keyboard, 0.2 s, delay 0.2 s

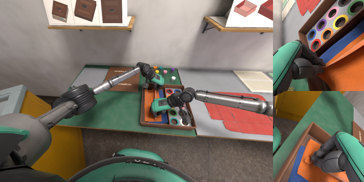R 107 509 225, -1 100 1, -100 -1 9, 0, tips 13 42 124, 23 47 125, 4 51 127, -13 47 121, -27 49 109. L 135 501 418, 1 99 17, -100 -1 7, 0, tips 14 -45 125, 23 -51 126, 4 -49 127, -13 -47 122, -28 -49 109. Base. Head 8 46. Camera 560, -1 78 62, 100 1 0

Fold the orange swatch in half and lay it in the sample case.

R> a2 r2 L> a2 r2
